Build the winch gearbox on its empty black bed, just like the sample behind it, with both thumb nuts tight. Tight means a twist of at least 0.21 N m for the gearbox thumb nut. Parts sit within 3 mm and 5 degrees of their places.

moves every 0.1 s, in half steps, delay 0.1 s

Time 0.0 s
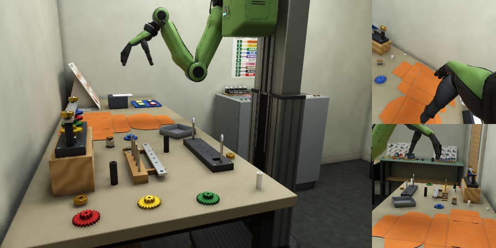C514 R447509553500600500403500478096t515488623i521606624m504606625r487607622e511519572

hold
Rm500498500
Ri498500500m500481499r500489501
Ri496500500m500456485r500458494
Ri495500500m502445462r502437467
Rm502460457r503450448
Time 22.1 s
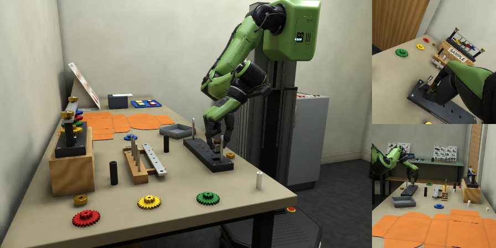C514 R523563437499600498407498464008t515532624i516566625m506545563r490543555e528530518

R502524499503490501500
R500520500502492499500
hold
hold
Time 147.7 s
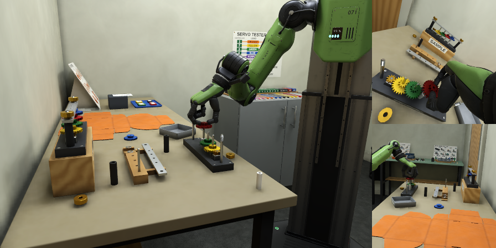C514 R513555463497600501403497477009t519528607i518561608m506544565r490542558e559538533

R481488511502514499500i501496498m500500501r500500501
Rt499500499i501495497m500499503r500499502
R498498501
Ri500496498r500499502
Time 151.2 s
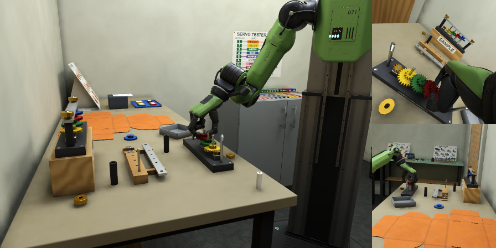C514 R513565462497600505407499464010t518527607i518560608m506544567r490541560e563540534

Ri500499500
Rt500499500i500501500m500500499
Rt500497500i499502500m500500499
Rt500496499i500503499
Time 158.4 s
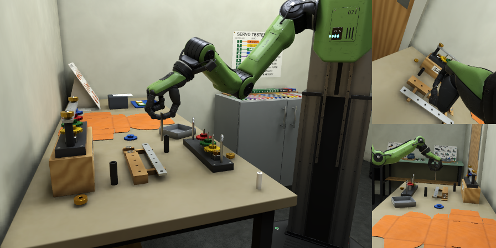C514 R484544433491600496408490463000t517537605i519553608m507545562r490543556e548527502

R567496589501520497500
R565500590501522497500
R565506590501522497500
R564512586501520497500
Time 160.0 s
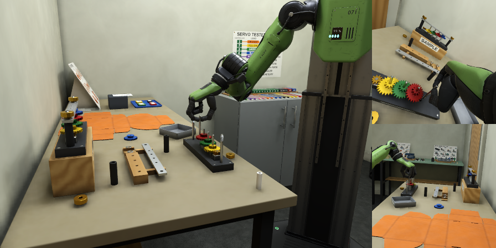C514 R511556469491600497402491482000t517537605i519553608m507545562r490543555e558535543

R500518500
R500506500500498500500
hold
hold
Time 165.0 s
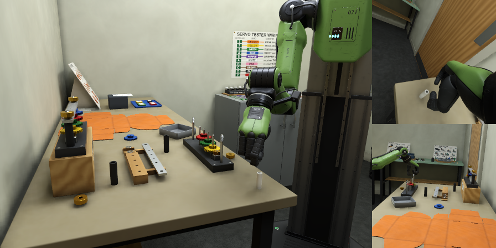C514 R542564402498600496457495410010t517529607i518565608m506543574r490540566e586540487

R509544497500498500500
R504536499
R502522499
R500508500
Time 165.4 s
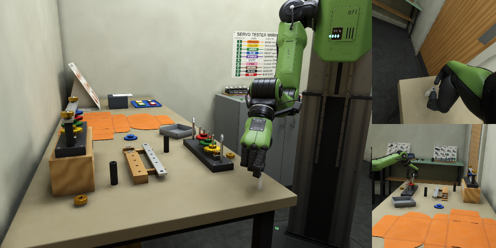C514 R544571401498600496458495409010t517529607i518565608m506543574r490540566e587541488

hold
hold
Rt500505500i500495500
hold
Ri500495500
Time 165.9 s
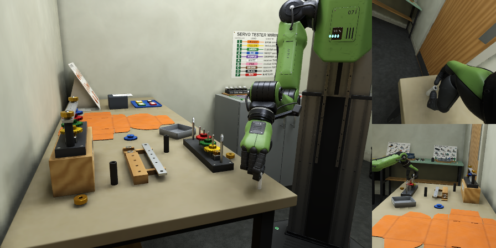C514 R544572401498600496458495409007t517531607i518563608m506543574r490540566e587541488

Ri501494500
Rt500501500i501494500
Ri500497500
Rt501500498i500499498m500501499
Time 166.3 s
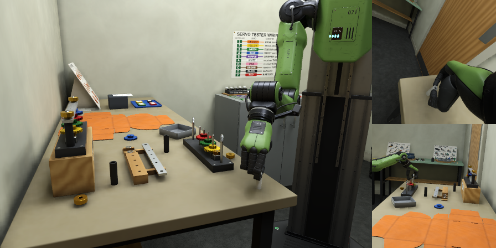C514 R544572401498600496458495409002t517533607i519557609m506543574r490540566e587541488

Rt501503497i501497497m500500497r500500497
Rt501504497i501496497
Rt501505499i501495498m500500497r500500497
Rt500504499m500500497r500500497
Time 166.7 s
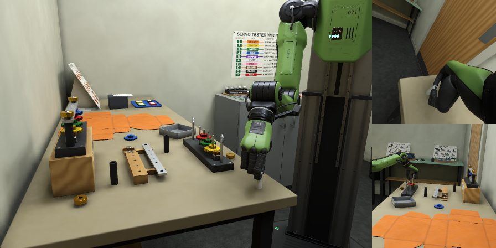C514 R544572401498600496458495409001t518534605i519557607m506543572r490540563e587541488

Ri501494498m500500497
Rt500505498m500500497r500500497
Rm501500497r500501497
hold
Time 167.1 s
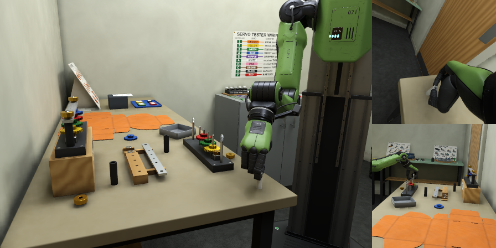C514 R544572401498600496458495409001t517534606i519557608m506543568r490540560e587541488

R501486502m500500497r500501498
R499462504
R493436515500504500500m500501498r500501498
R484420533500510500500
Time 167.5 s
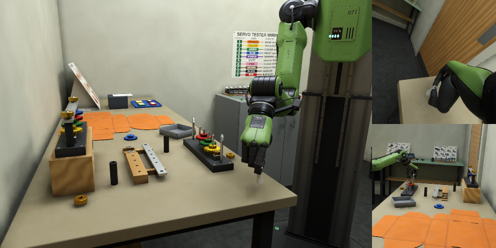C514 R544567402498600495458495410001t517534606i519557608m506543564r490542557e587541488

R474420553500516500500
R465430569500522500500m500501499r500501500
R460444580502528499500
R459456584502530499500
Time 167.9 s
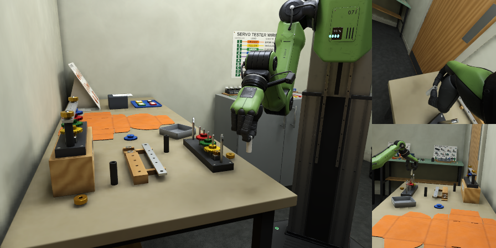C514 R538551414497600495446494416001t517534606i519557608m507545563r490543556e582541491

R459466584502532499500
R461474582502534499500
R462480579502534499500
R462486575500534500500
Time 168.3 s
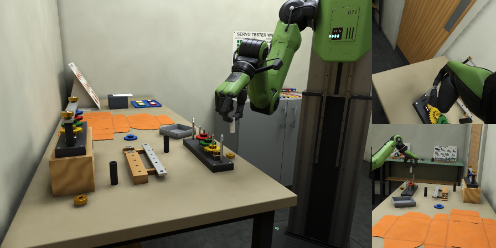C514 R530544431497600496428495431002t517534606i519557608m507545563r490543556e573542502

R464490572500532500500
R465492569502532499500
R468494566502532499500
R469496564502534499500
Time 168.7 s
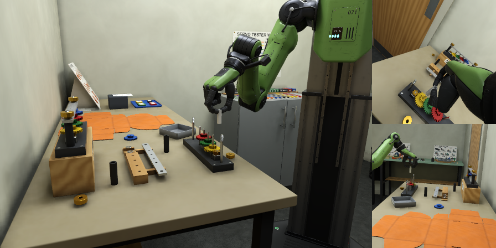C514 R523542446496600497413495450002t517534606i519557608m507545563r490543556e565541514

R470498559500534500500
R471500557500532500500
R473504556502532499500
R473506556502532499500
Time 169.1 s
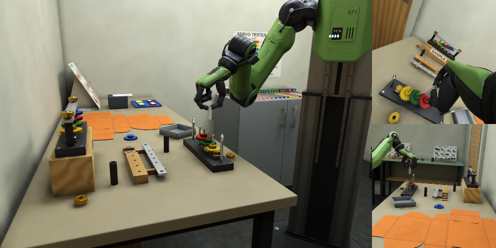C514 R517542458496600498404495472002t517534606i519557608m507545563r490543556e558538524

R475512551500530500500
R478518546500528500500
R484518533500520500500
R491508516
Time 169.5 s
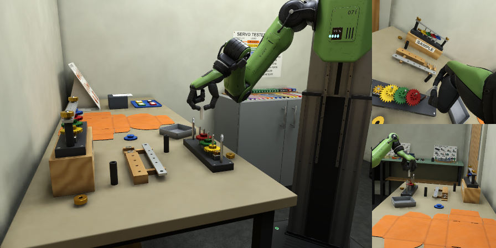C514 R512545468495600499400495494002t517534606i519557608m507545563r490543556e554535533

R498502505
R500500500502500499500
hold
Rt502505498
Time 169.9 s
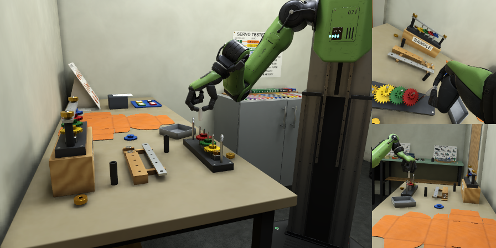C514 R511546469495600500400495496002t517534606i519557608m507545563r490543556e554534535

R500506500501496502500
R500520500501488504500
R500528500501486504500
R501528502501488502500
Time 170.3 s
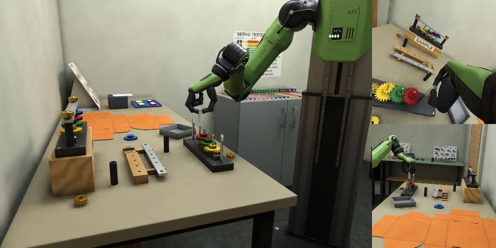C514 R511549469494600500401494490002t518534606i519557608m507545563r490543556e554534536

R500520500
R500510500500496500500
hold
R502500499500500500500
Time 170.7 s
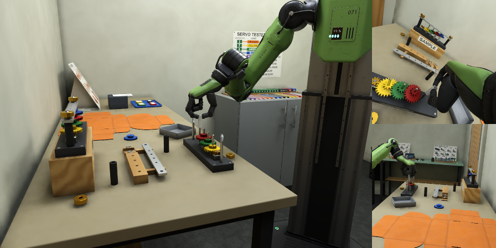C514 R511552470493600501401493486002t518534606i519556608m507545563r490543556e556535539

hold
R500510500500498500500
R500526500500494500500
R500542500500490500500
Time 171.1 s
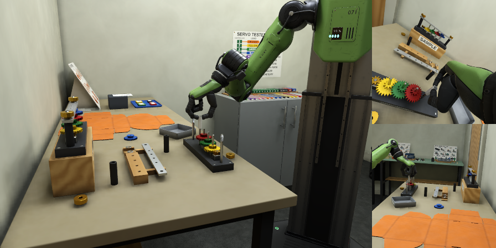C514 R511554470493600500401493485002t518534606i519556608m507545563r490543556e556535540

R500550500500486500500
R502548499500486500500
R502538499498490501500
R500526500498494501500
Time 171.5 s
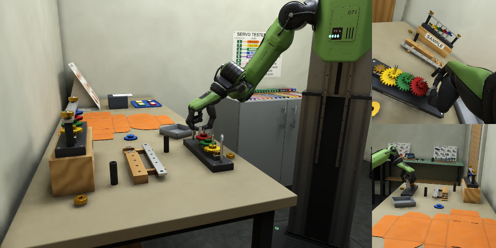C514 R511563470493600500403493476002t518534606i519556608m507545563r490543556e560536544

R500512500
hold
hold
hold
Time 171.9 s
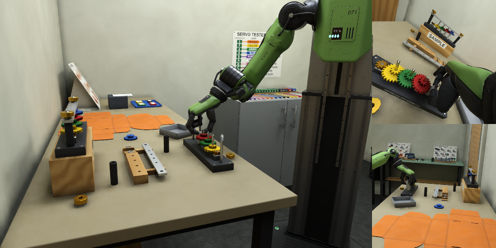C514 R511566470493600499404493474002t518534606i519556608m507545563r490543556e561536546

hold
Rt500503499i500497499
Rt500499500i500499500
Rt500498500i500501500
Rt500497500i500503500
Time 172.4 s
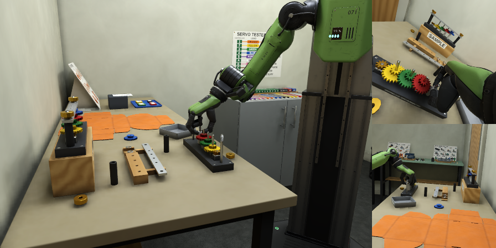C514 R511566470493600499404493474003t518533607i519557609m507545563r490543556e561536546

Rt500496500i500504499
Rt500496500i499507499m500499503r500499502
Rt500499500i499505500m500499507r500498506
Ri499503500m500498507r500497507
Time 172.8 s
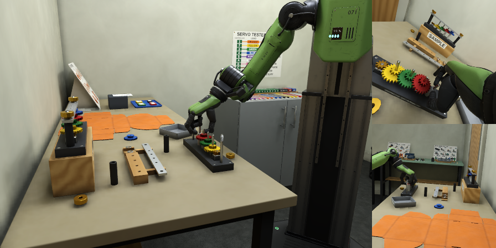C514 R511566470493600499404493474010t518528607i518563608m507544565r490542557e561536546

Rm500500506r500498506
Rt499501500m500500504r500499504
Rm500500503
hold
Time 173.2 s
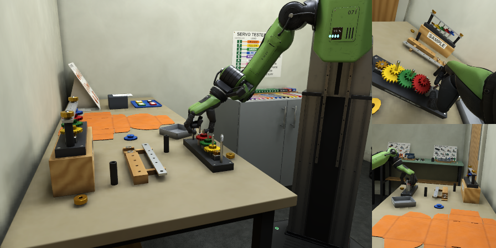C514 R511566469493600499404493474009t518530607i518565608m507543573r490540565e561536545

hold
R500474500502506499500t499492500i499508500m500500501r500500501
R498450501502514499500
R489442504500522500500
R477448512500528500500t500497500
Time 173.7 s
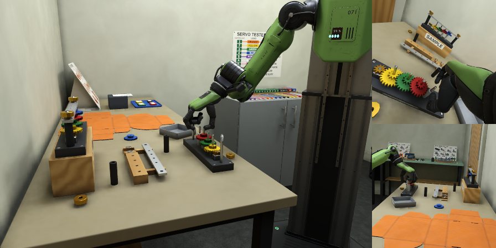C514 R511561470493600500402493479018t517524607i517571608m507543574r490540566e559536543

R462466520500532500500
R455486524500532500500
R450498526500532500500
R450502526500532500500
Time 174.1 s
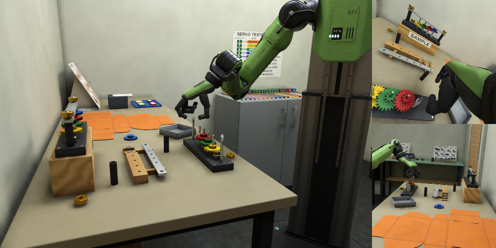C514 R504553473493600501400493501021t517521607i517572608m507543574r490540566e553533540

R448504527500534500500
R447508529500534500500
R447510529500532500500
R445512530500532500500
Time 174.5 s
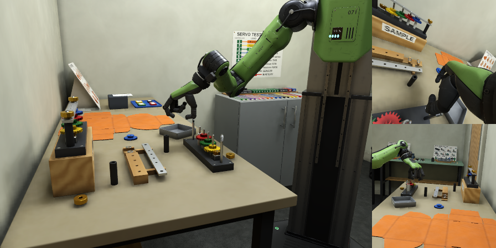C514 R493555478494600502403494525022t517521607i517572608m507543574r490540566e548529537

R443514531500532500500
R439516532500532500500
R434518536500532500500
R425522541498532501500
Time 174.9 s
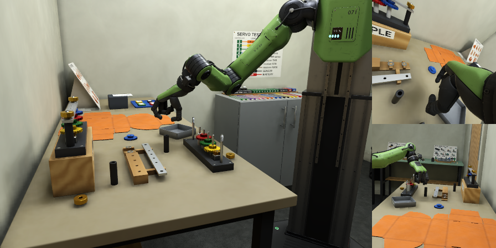C514 R481558485496600503412495547022t517521607i517572608m507543574r490540566e544526534

R418526545498528501500
R413530547498522501500
R411532548
R415532547500500500500
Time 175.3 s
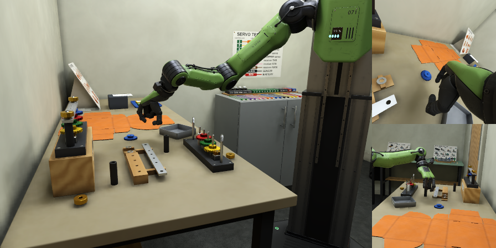C514 R464564493497600503423496564022t517521607i517572608m507543574r490540566e538521529

R429526540501494502500
R447520529499490503500
R472510516
hold
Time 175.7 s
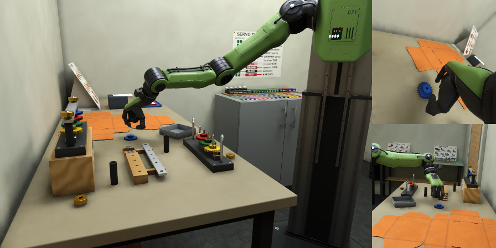C514 R449570502498600502422497562022t517521607i517572608m507543574r490540566e534516524

R500498500
hold
R500502500500498500500
R497518497500490500500
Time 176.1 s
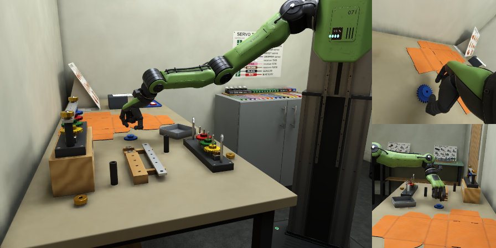C514 R448570502497600502421496561022t517521607i517572608m507543574r490540566e533515524

R495536493500482500500
R497542492500480500500
R499536496500484500500
R500522500
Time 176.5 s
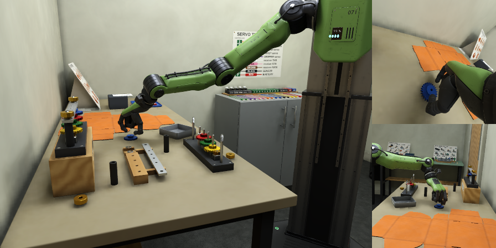C514 R447576501497600502415496553022t517521607i517572608m507543574r490540566e534517524

hold
hold
Rt500504500i500495500
Rt501505500i501495500
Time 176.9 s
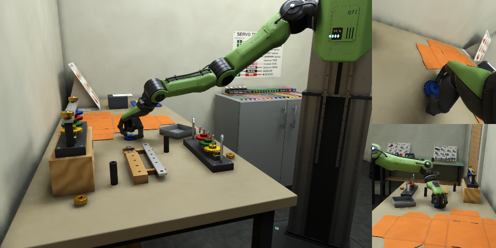C514 R447579501497600502414496550021t517521606i517572608m507543574r490540566e535517523

Ri501495500
Ri501495500
Rt500502500i500495500
Rt500502500i500500499
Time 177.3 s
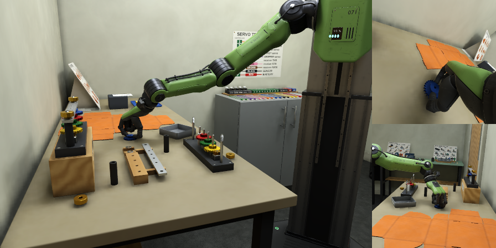C514 R447579501497600502414496550014t518526606i518566608m507543574r490540566e535517523

Rt499499500i500499499
Rt500502499i501496498m500500498r500501498
Rt500504498i501493497m500500497r500500497
Ri501494498m500500497r500500497
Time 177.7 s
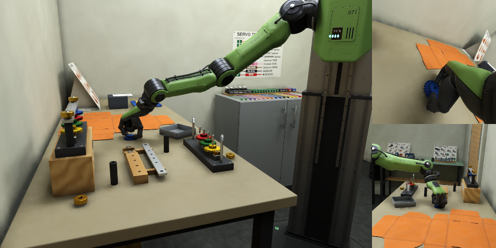C514 R447579501497600502414496550012t517526606i518565607m507543573r490540565e535517523

Rt501505498i501493498m500500497r500500497
Rm500500497r500500497
Rm500500497r500500497
Rt500504499m500500497r500500497
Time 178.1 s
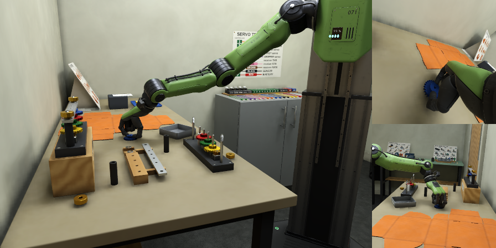C514 R447579501497600502414496550010t518528606i518564608m507543569r490540561e535517523

hold
R502496499m500500497r500501497
R507476495500508500500
R516452492500516500500
